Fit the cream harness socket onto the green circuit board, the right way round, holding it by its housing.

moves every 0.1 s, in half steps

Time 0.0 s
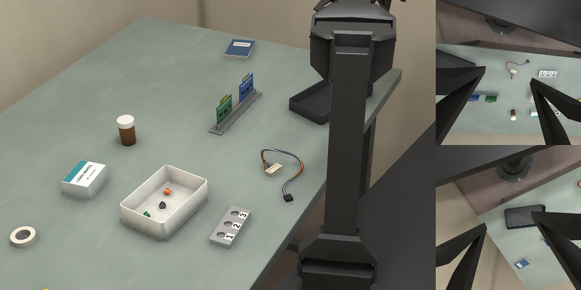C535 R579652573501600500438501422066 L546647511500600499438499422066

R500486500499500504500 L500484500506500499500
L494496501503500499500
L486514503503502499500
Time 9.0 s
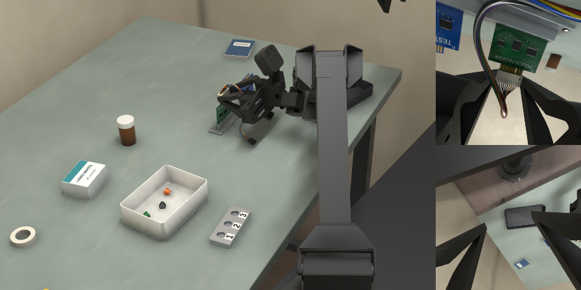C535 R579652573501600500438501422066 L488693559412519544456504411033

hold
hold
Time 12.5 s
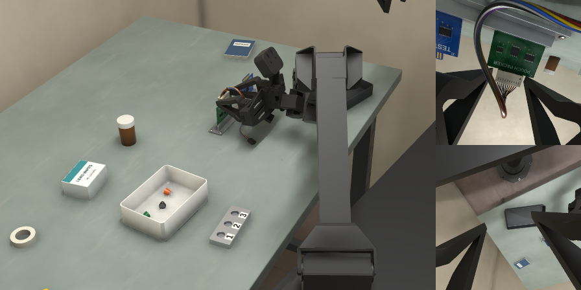C535 R579652573501600500438501422066 L488694559412520544456504410046

L497458508
L497444508509500501500
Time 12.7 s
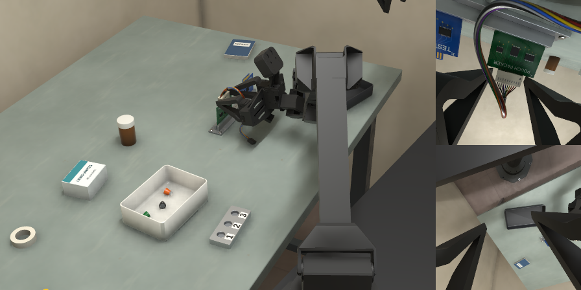C535 R579652573501600500438501422066 L488694559412520544456504410046

L494430508
L494428508512500501500
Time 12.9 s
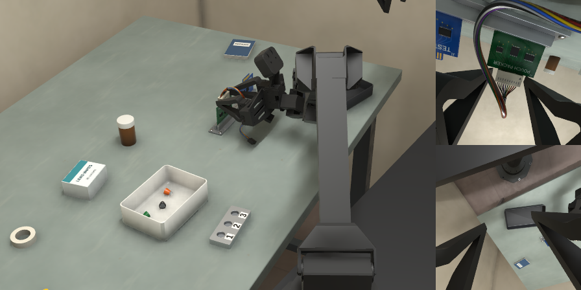C535 R579652573501600500438501422066 L488694559412520544456503410046

hold
L496432509
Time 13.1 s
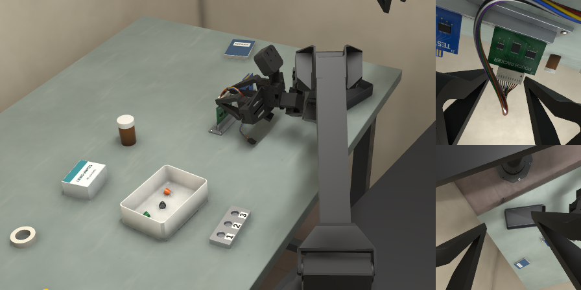C535 R579652573501600500438501422066 L488694559412520544456503410046

L497436508512500501460
L497438508512500501460
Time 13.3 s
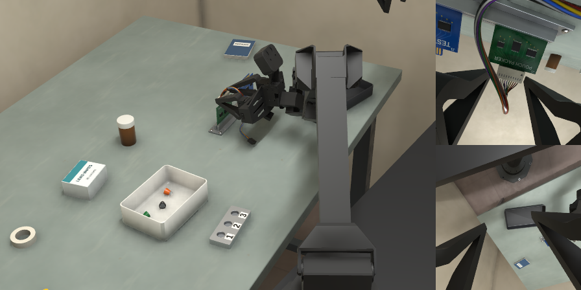C535 R579652573501600500438501422066 L487693559412520544456503410034

L497438508512500501466
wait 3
L497480501504498498500
L496520495498498496500
L496542488493496493500
L496560481490494490500
L493572475488492489500
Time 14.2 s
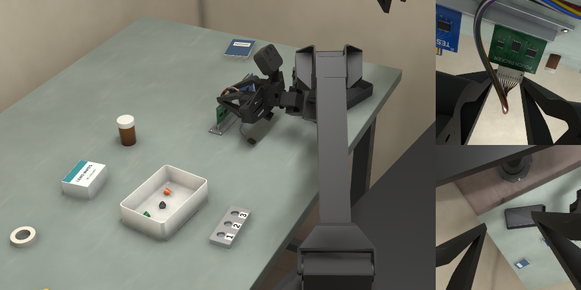C535 R579652573501600500438501422066 L487693559412520544456503410033

L489582470486492488500
L488588468
L488592468485490487500
L488594465
L490586469486492488500
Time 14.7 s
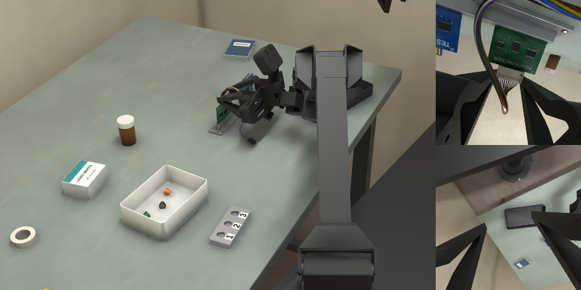C535 R579652573501600500438501422066 L487693559412521544456503410033

L494546481492496494500
L498500496500498500500
L499454504508500503500
L499420512514502505500
L500434510511502505500
L500454507508500503500
L500458507
L500460507
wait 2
L500460507508500503523
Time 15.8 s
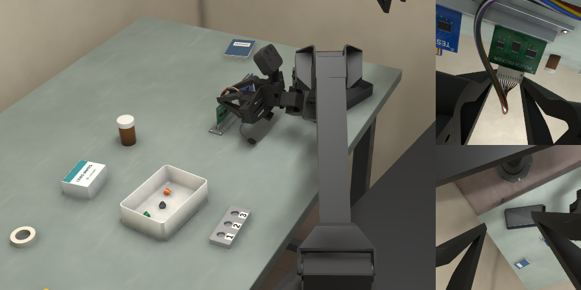C535 R579652573501600500438501422066 L487693559412521544456503410033

hold
hold
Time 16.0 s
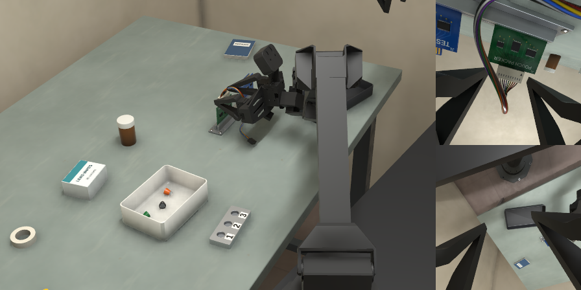C535 R579652573501600500438501422066 L487693559412520544456503410056

hold
L507454505508500503505
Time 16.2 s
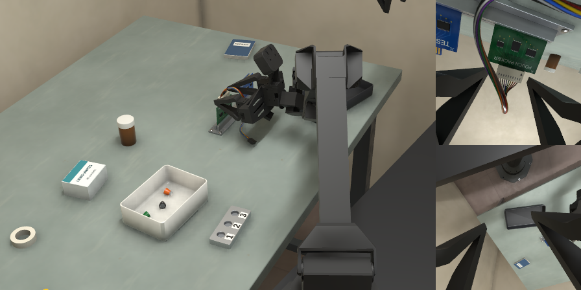C535 R579652573501600500438501422066 L487693559412520544456503410056

L521440498510500502500
L544430486510500502505
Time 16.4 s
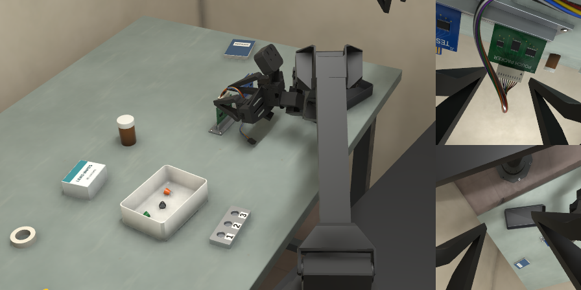C535 R579652573501600500438501422066 L488693558412520543456503410061

L568422476
L582410469
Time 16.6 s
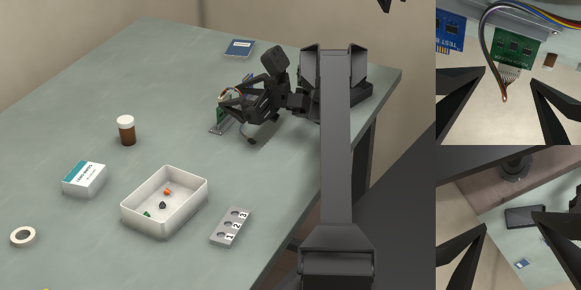C535 R579652573501600500438501422066 L492692556412520543456502410066

L591402463
L585400464510502500500
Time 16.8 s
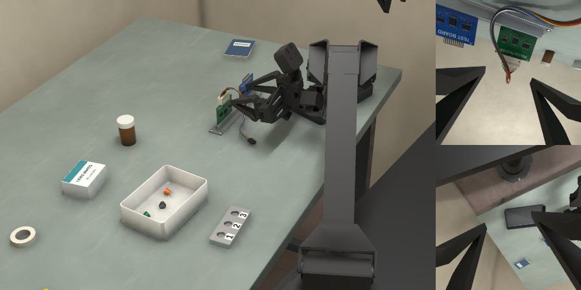C535 R579652573501600500438501422066 L498689553412519543456502410066

L572400470
L552412478
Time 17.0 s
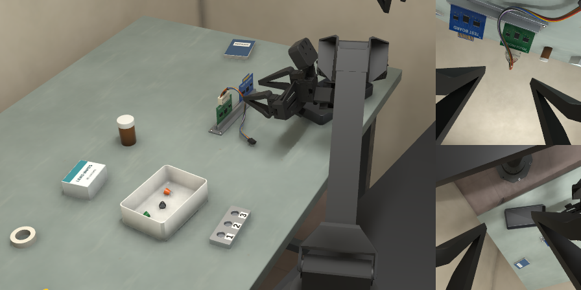C535 R579652573501600500438501422066 L505685551412519544456502410066

L531426487
hold
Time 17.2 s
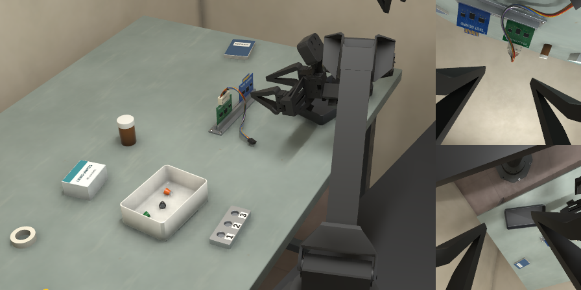C535 R579652573501600500438501422066 L508682549412519544456502410066

hold
hold
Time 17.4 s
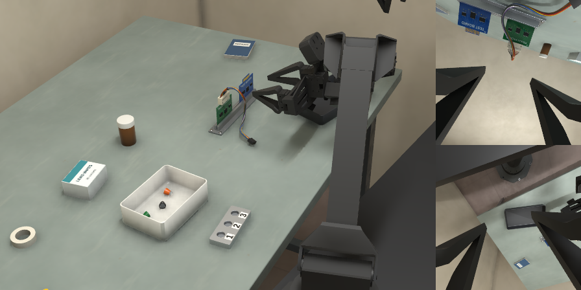C535 R579652573501600500438501422066 L508682549412519544456502410066

hold
hold
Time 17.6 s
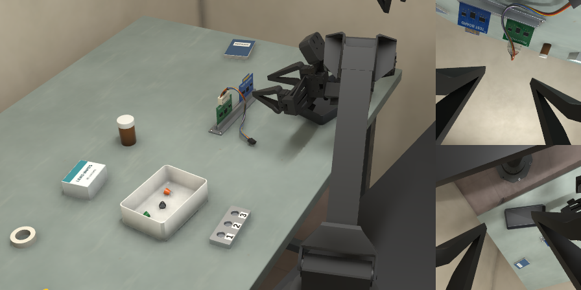C535 R579652573501600500438501422066 L508682549412519544456502410066

hold
hold
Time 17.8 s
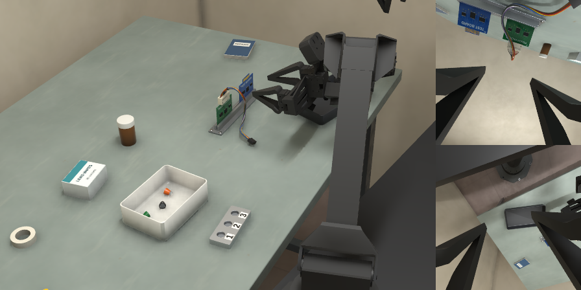C535 R579652573501600500438501422066 L508682549412519544456502410066

hold
hold
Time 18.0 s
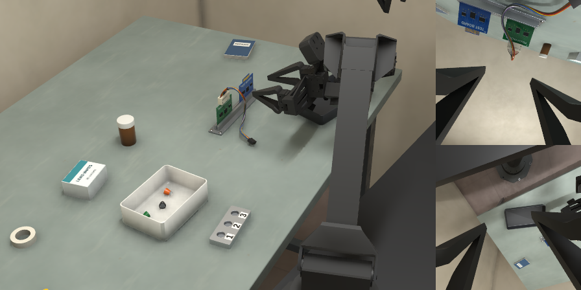C535 R579652573501600500438501422066 L508682549412519544456502410066

done
